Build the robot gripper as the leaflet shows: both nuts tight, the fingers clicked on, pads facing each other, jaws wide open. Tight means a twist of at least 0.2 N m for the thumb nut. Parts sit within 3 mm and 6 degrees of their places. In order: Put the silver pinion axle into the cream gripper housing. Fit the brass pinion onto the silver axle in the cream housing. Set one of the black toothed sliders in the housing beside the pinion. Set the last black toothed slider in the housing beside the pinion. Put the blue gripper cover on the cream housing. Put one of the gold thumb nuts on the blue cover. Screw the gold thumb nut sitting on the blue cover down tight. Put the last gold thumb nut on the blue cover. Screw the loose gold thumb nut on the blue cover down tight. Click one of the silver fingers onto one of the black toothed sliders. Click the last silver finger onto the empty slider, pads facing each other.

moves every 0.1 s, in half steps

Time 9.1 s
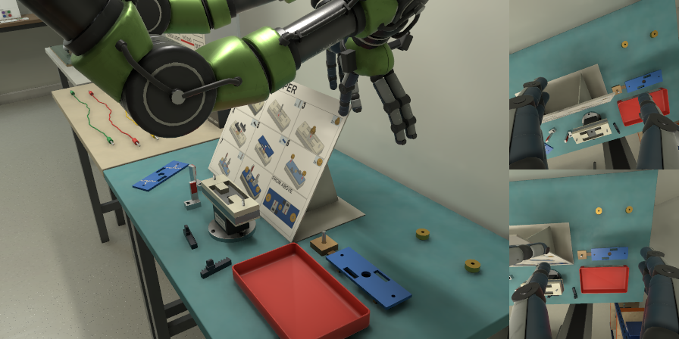C527 R546578440513599508551501414126t500425646i512574647m488574647e471540383 L541578478516599501507500400126t500575645i512426647m488426647e447531476

R498498499t500501500i500499500m500499500 L498498499t500499500i500501500m500501500
R485506493498498499500t500509500i500491500m500491500 Lt500491500i500509500m500509500
R463518483498492496500t500512500i500488500m500488500 Lt500488500i500512500m500512500
R435532472495486492500t500511500i500489500m500489500 L496498500t500489500i500511500m500511500
R411542461495482490500t500510499i500490499m500490499 Lt500489500i500511500m500511500
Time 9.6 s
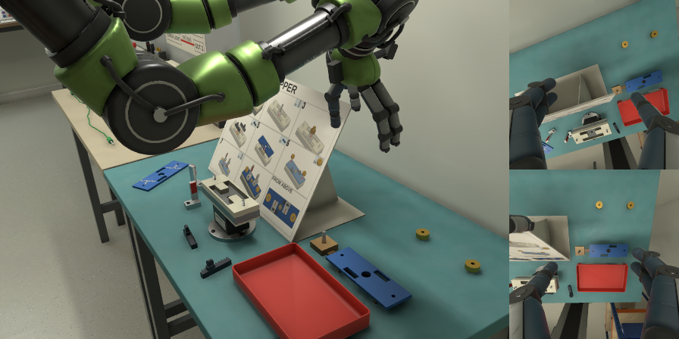C527 R538582437515599507556498417106t500438646i512561647m488561647e466544380 L541578478515599501506500400106t500563646i512439647m488439647e447531476

R395546453493480488500t500511500i500489500m500489500 L499488487502506497500t500489500i500511500m500511500
R386548448492478487500t500511500i500489500m500489500 L508472469504514493500t500489500i500511500m500511500
R386544445492476487500t500512500i500488500m500488500 L504462443507524490500t500489500i500511500m500511500
R387544443493476488500t500511500i500489500m500489500 L493460419509534487500t500489500i500511500m500511500
R387540443493476488500t500511500i500489500m500489500 L470470399510542485500t500489500i500511500m500511500
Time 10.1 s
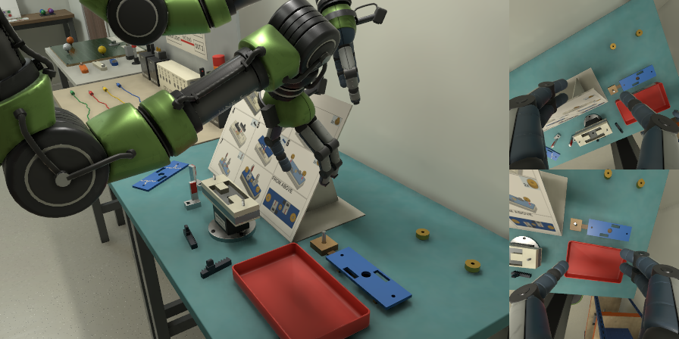C527 R513593425524597506569487429071t500455646i512544647m488544647e441555369 L541572467523597502490504401073t500545646i512456647m488456647e447532472

R385538442493478488500t500512500i500488500m500488500 L446484391511544483500t500489500i500511500m500511500
R383538441494478487500t500512500i500488500m500488500 L427494388511544483500t500489500i500512500m500512500
R382538443494478487500t500512500i500488500m500488500 L417500389510544480500t500488500i500512500m500512500
R382538443494476487500t500512500i500488500m500488500 L419508397510544480500t500488500i500512500m500512500
R385536442497476486500t500509498i500493499m500493499 L424518408508540484500t500487500i500513500m500513500
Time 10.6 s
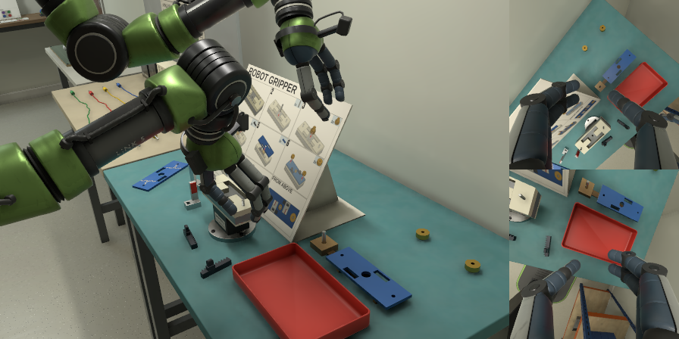C527 R487602412534594507579476443036t500473646i512526647m488526647e413558353 L526571443538593500458517411038t500528646i512473647m488473647e432544461

R388536444497478486500t500504500i500497500m500497500 L436538425507536490500t500496499i500502499m500502499
R394536446497480486500t500508498i500494499m500494499 L449560443507532497500t500490497i500508498m500508498
R401534450498480489500t500516495i500487497m500487497 L458580458507530504500t500495500i500505500m500505500
R406534454498480489500t500504499i500496499m500496499 L462588466509528508500i500504500m500504500
R411532454500482488500t500494502i500503501m500503501 L465592470508526510500t500500501i500500501m500500501
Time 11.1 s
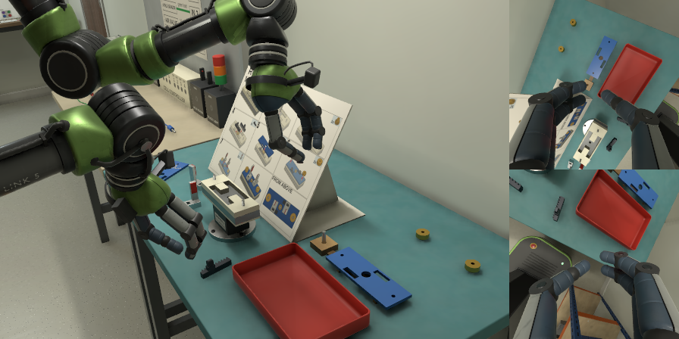C527 R464610400542590511584467457016t500484643i512517645m488517645e391550333 L515587431537593496437522425021t500519646i512481646m488481646e422550457

R412530455500482488500 L465592470508526510500t500488495i500510497m500510497
R422528459499484490500 L465592470508526510500t500499500i500501500m500501500
R436524466500488493500 L465592470508526510500t500494498i500505499m500505499
R458516477500492496500 L465592470506526509500t500506502i500497501m500497501
R476506489 L464594472506528509500i500498501m500498501
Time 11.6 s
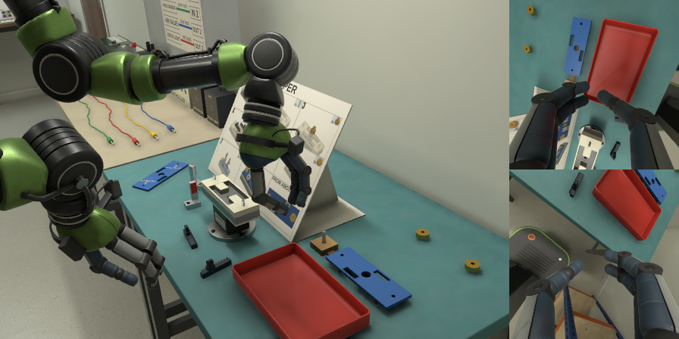C527 R450615392546587516586461466029t500476645i512522647m488522647e383539316 L507609424529596495422521441013t500515644i512485646m488485646e420550454

L464592472506528509500
L465590473505528508500t500502501
R499500502 L469578475504522505500
L474562481503518502500
L482540488503512502500
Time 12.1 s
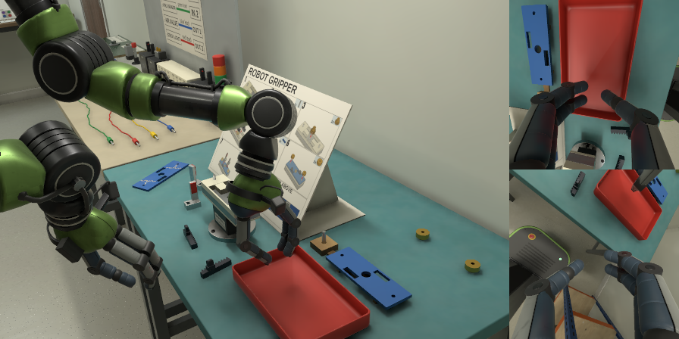C527 R450615392546587516586461466029t500476645i512523647m488523647e383539315 L500627418523597494411519457018t500519646i512483646m488483646e422549451

L488522492502508501500
L492510497
hold
hold
L499498502
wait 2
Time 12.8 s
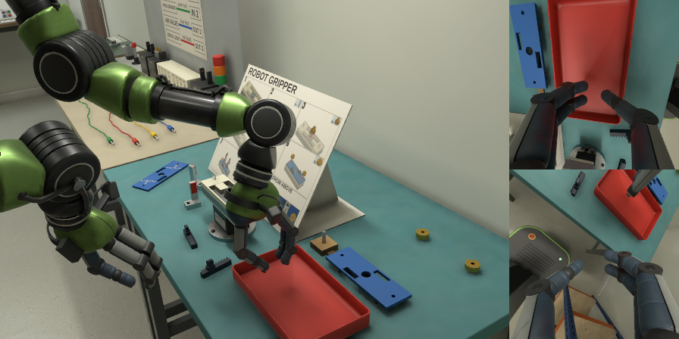C527 R450615392546587516586461466029t500476645i512523647m488523647e383539315 L500630417523597494410518460018t500519646i512483646m488483646e423549450

hold
hold
L497498501
R493498503
L494498501
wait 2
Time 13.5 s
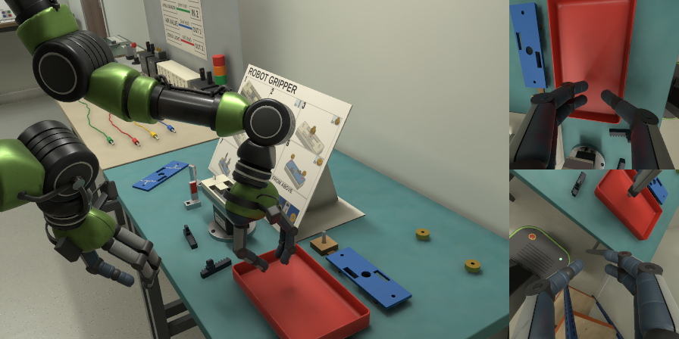C527 R449615393546587516586461466029t500476645i512523647m488523647e384539314 L499629417523597494410519460018t500519646i512483646m488483646e422549450

hold
L499498502 B501501500
B508505500
R499500502 B521512500
B534519499
B543524499
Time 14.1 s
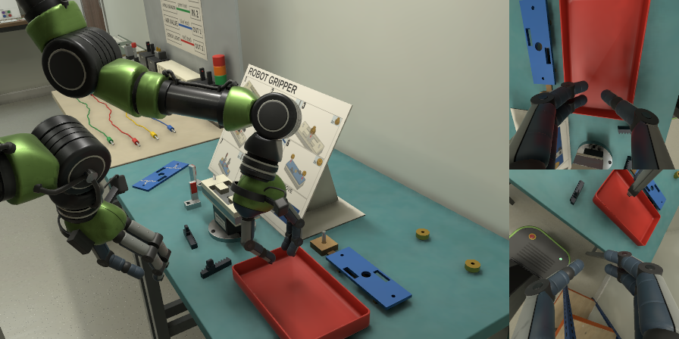C527 R454615398546587516585461466029t500476645i512523647m488523647e390539321 L504629423523597495410519460018t500519646i512483646m488483646e428549458

B548528500
B548528500
B544525499
B535520499
R491498492501500498500 B523514500
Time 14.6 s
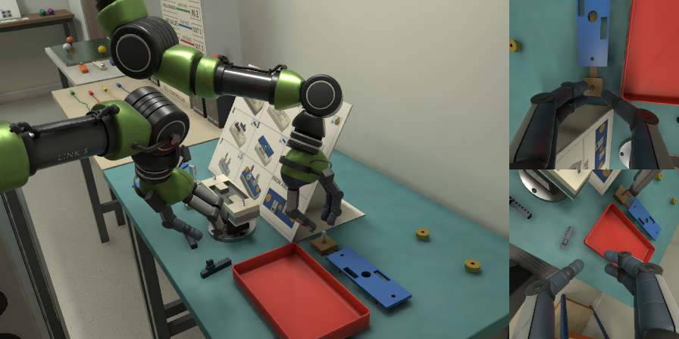C527 R474615422546588515586461466029t500476645i512523647m488523647e408539343 L524630447522597494410518460018t500519646i512483646m488483646e446549479

R491498492 B510506500
hold
hold
hold
hold
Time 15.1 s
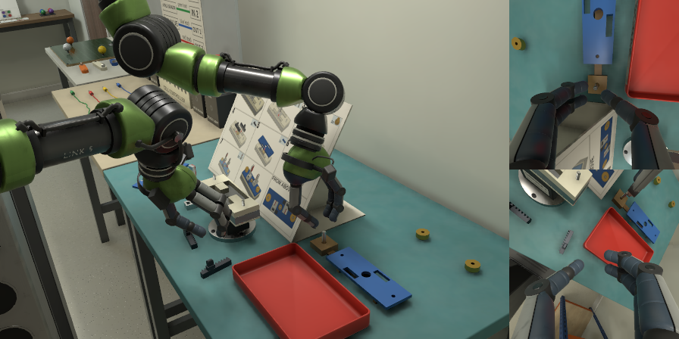C527 R474615422546587516585461466029t500476645i512523647m488523647e410538344 L524629447523597494410519460018t500519646i512483646m488483646e448549481

hold
hold
hold
hold
hold
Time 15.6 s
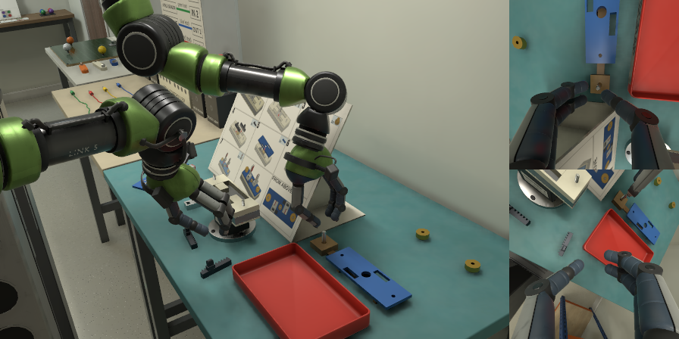C527 R475615423546587516586461466029t500476645i512523647m488523647e410539345 L525629448523597494410518460018t500519646i512483646m488483646e448549481

Lt500499500i500487500m500499500
Li500486501
Li500485501
Li500485500
hold
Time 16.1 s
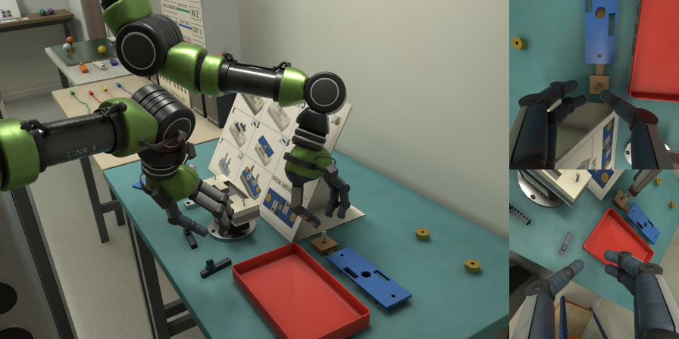C527 R475615423546587516585461466029t500476645i512523647m488523647e410539345 L525629448523597494410518460026t500518646i512466647m488482647e448549481

hold
hold
hold
hold
L498510499
